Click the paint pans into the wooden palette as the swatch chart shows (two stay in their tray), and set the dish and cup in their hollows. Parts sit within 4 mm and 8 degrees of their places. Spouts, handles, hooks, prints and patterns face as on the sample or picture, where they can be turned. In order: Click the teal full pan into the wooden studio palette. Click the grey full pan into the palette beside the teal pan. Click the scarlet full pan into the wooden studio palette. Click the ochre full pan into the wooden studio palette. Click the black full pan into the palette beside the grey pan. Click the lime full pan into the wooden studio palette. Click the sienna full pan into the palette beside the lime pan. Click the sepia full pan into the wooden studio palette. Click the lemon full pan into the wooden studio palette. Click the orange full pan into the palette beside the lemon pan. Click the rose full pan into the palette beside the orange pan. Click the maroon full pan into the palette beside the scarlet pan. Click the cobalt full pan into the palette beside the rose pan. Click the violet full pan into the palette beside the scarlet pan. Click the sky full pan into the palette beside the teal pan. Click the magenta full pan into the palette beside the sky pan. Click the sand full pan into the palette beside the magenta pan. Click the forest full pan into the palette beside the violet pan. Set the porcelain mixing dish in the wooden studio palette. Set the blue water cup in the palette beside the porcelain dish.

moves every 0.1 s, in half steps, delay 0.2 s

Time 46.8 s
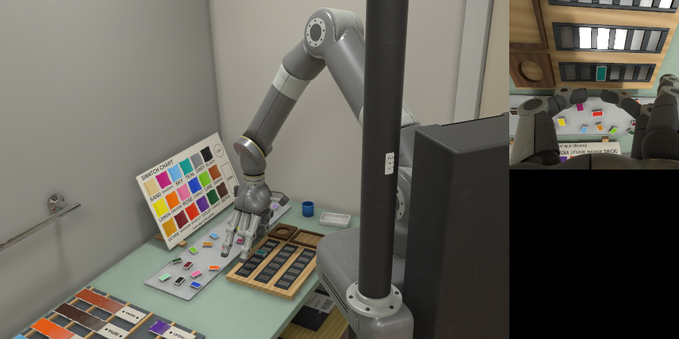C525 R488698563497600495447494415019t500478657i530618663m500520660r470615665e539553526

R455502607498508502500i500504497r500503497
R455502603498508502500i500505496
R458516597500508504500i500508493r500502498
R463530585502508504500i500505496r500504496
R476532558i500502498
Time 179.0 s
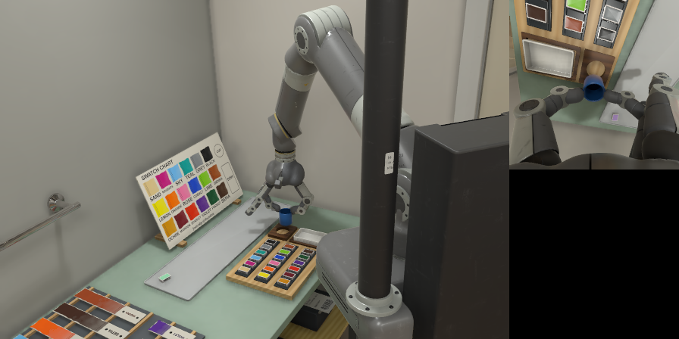C525 R511693585497600502406497533031t500471658i530607671m500526660r470602673e533551521

R498506498498500500500r500501499
hold
R500500500
Rr500498500
hold
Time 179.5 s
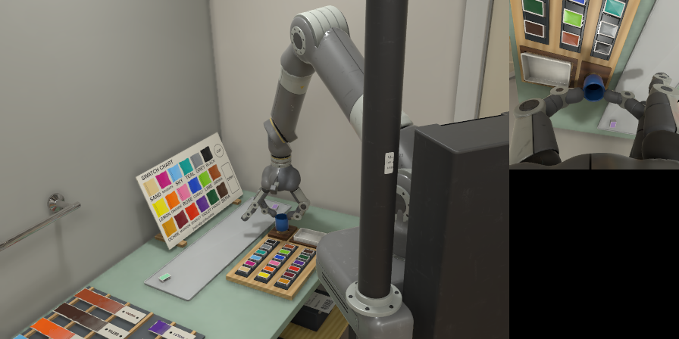C525 R509695582497600501406497533031t500471658i530607671m500526660r470602673e531551520

R504504502497500508500
R508510501491500515500
R508510503493500514500
R504508502497500510500
R500506498
R502506500498500502500
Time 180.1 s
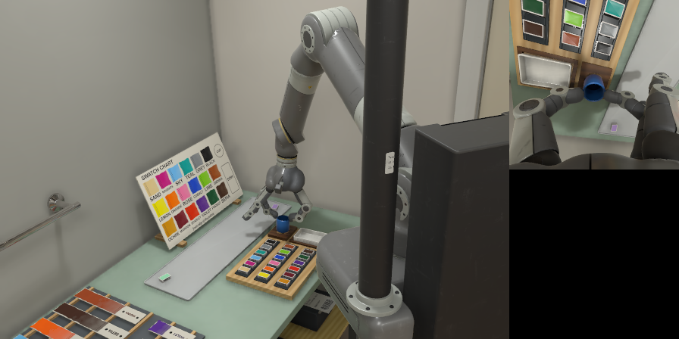C525 R510696583489599497406491533031t500471658i530607671m500526660r470599673e537552524

R504504502
R506502502
R502502500502500496500
R496504498503500492500
R492504497503500488500
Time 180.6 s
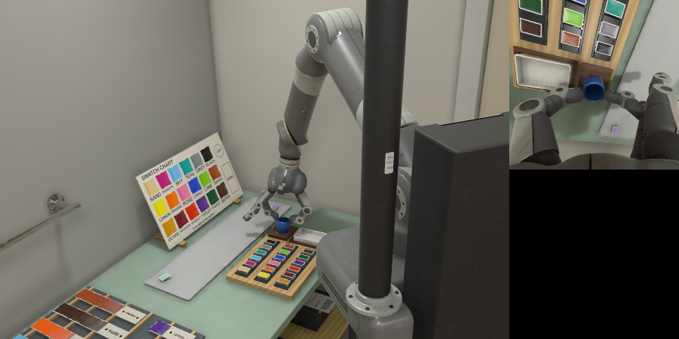C525 R510698582487599495406489533031t500471658i530607671m500526660r470599673e539553526

R492502497503500486500
R496500498503500490500
R498500500
hold
hold
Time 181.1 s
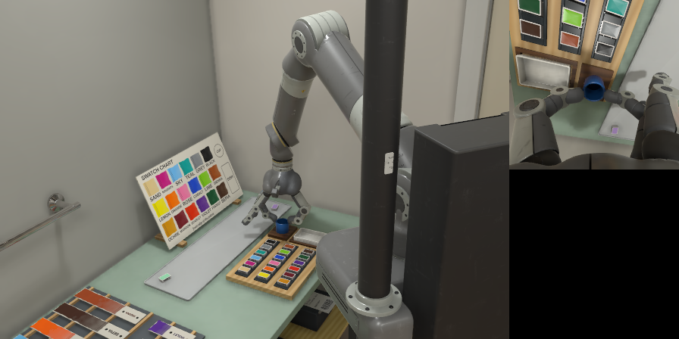C525 R509699582496600498406497533031t500471658i530607671m500526660r470599673e531554523

R500502500500500498500
R498504500t500502499i500503498m500496499
Rt500501500i500501499m500499500
Rt500499500i500501500m500501500
Rt500498500m500503500
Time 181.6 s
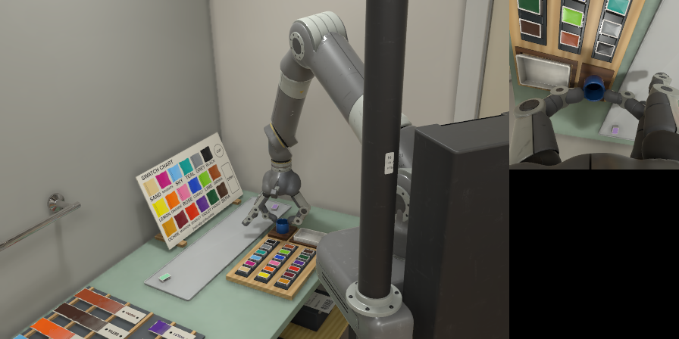C525 R509699582498600498406498533031t500471658i530606671m500526660r470599673e530554523

Rt500496500i500502499m500504500
Rt500496500i500505497m500504500r500506497
Ri500511492r500513493
Rr500515491
Ri500506496r500514491
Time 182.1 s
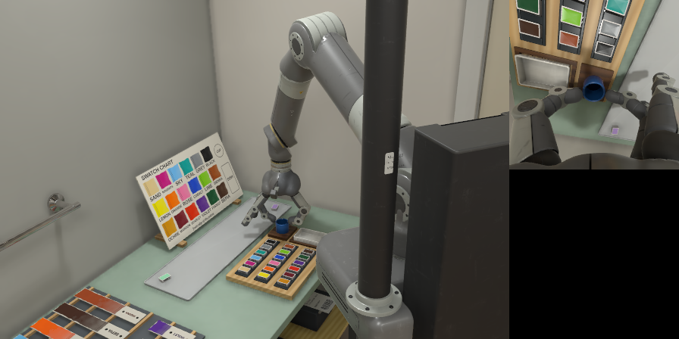C525 R509699582498600498406498533038t500468658i530608670m500529660r470601673e530554523

Ri500505496r500512491
Ri500505496r500509493
Ri500508493r500506495
R500496500i500508493
R500488500
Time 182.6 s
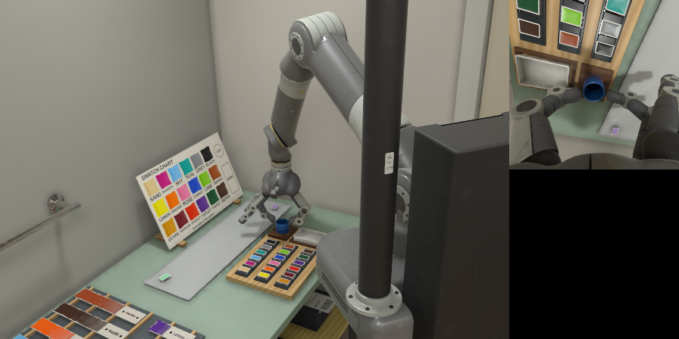C525 R509699582498600498406498533040t500467658i530617664m500531660r470621660e530554523

R502476498r500501499
R502450498
R501428492t500496500m500504500
R508428465t500493506m500510509
R516440437500500498500t500492508
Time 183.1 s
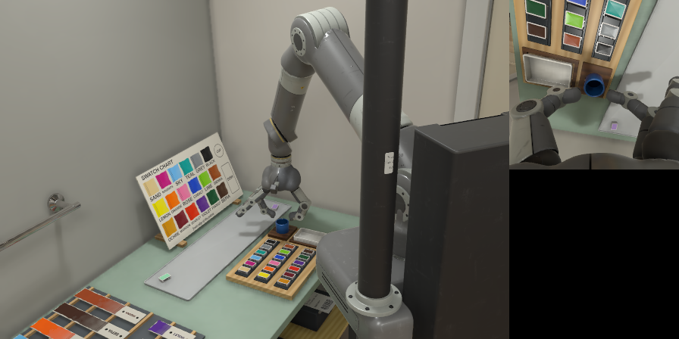C525 R509693582497600499406498533041t500467658i530624657m500531660r470624657e531551520

R526464408
R531486388502500496500
R530498384e512456431
R527500392
R519500425
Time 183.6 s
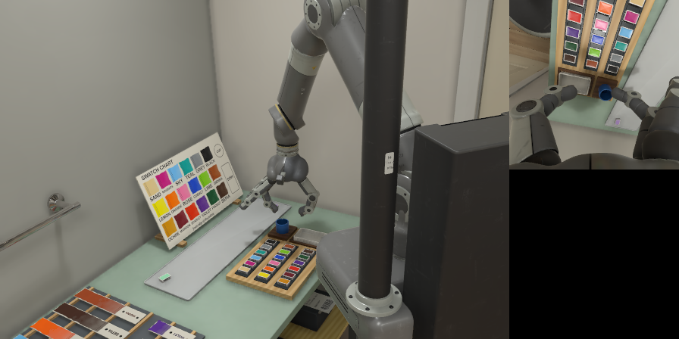C525 R514680563499600500406499533059t500458666i530625657m500541669r470624657e537535503

R511500461500500498500t500499500
R505502486
hold
R500500500
hold
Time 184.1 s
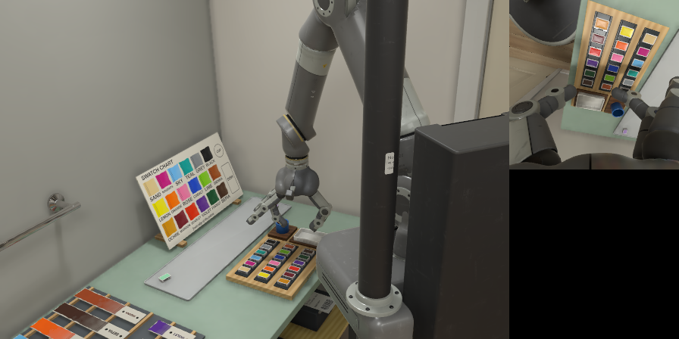C525 R519680545500600501406499533060t500457667i530625657m500541669r470624657e540529493

hold
hold
hold
hold
hold
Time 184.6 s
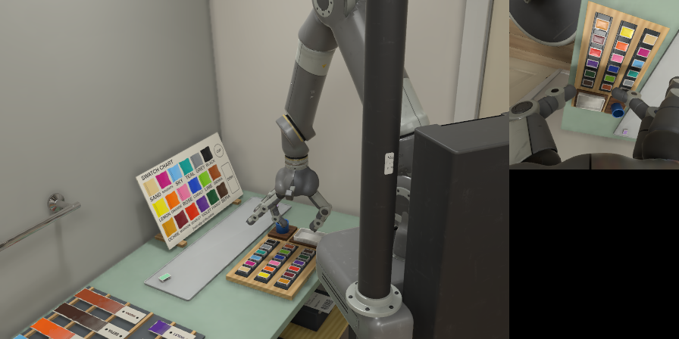C525 R519680545500600501406500533060t500457667i530625657m500541669r470624657e540529493

hold
hold
hold
hold
hold
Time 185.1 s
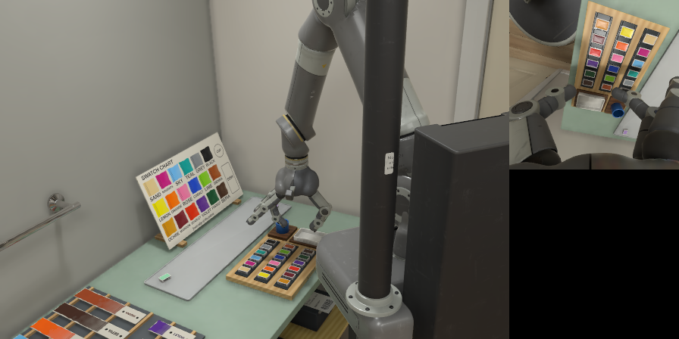C525 R519680545500600500406500533060t500457667i530625657m500541669r470624657e540529493

done
